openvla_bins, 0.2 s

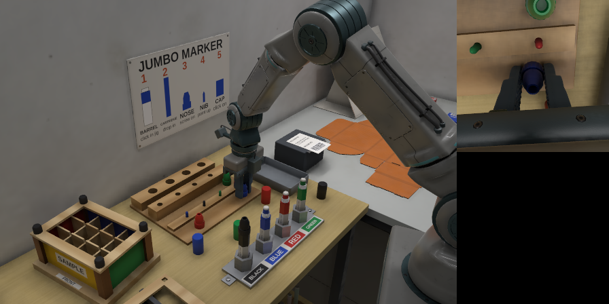R 40 104 1115, 0 87 49, 66 -37 65, 24. Camera 652, 0 -87 -49

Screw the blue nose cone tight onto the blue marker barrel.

130 119 111 128 85 103 0
